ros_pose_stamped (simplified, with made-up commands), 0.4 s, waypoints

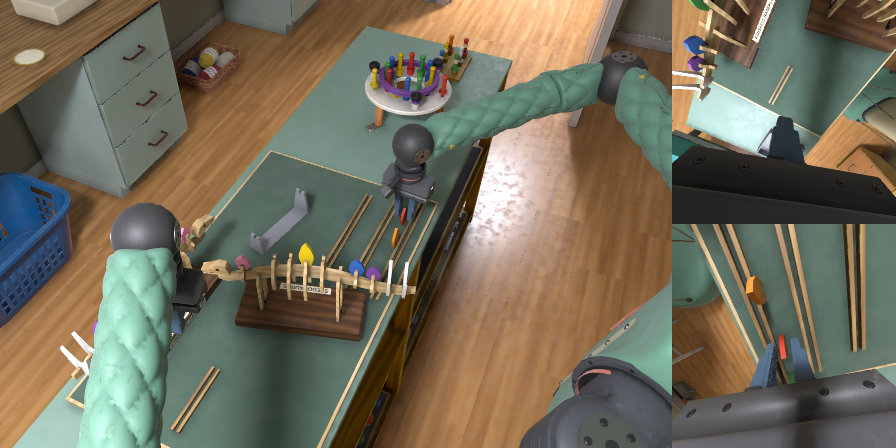R 692 -128 48, 1 0 -100, 94 34 0, 20. L 629 486 273, 0 0 -100, -77 -64 0, 0. Camera 77 653 1069, 50 -46 -73, -67 -74 0
right_pose: {position: {x: 0.6921, y: -0.1276, z: 0.0478}, orientation: {x: 0.576, y: 0.817, z: 0.000, w: 0.004}}
right_gripper: {position: 0.0203}
left_pose: {position: {x: 0.6291, y: 0.4864, z: 0.2734}, orientation: {x: -0.904, y: 0.427, z: 0.001, w: 0.001}}
left_gripper: {position: 0.0000}

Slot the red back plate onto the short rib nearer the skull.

right_pose: {position: {x: 0.6919, y: -0.1270, z: 0.0492}, orientation: {x: 0.576, y: 0.817, z: -0.001, w: 0.004}}
right_gripper: {position: 0.0003}
left_pose: {position: {x: 0.6290, y: 0.4864, z: 0.2735}, orientation: {x: -0.902, y: 0.432, z: 0.002, w: 0.000}}
